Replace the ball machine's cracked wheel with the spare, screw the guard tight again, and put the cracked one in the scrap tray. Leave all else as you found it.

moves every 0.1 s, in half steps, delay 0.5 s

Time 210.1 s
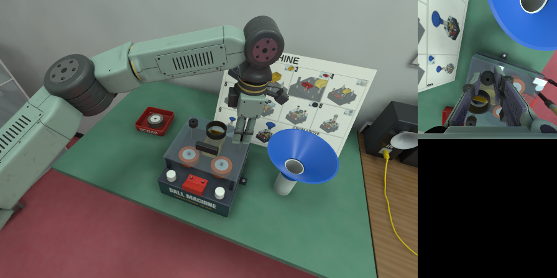C548 R526602350499600500486500401026e439563343

R500498500500618500500
R500498500500618500500
R500498500500618500500e501494498
R499498502500618500500
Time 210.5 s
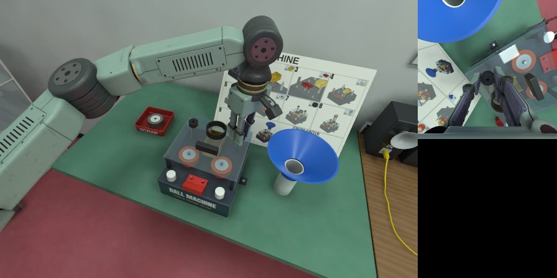C548 R526602350500600500415500447026e439566343

R499498502500616500500
R500498503500608500500
R500498503500570500500
hold
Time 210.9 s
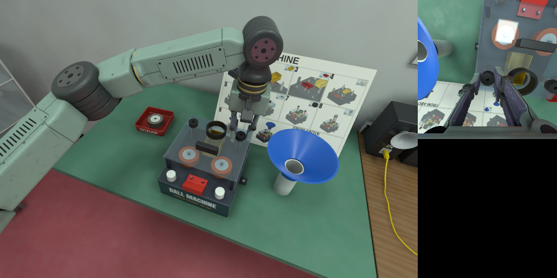C548 R526602350500600500405500530026e440567344

hold
R500498503501500498500
hold
hold
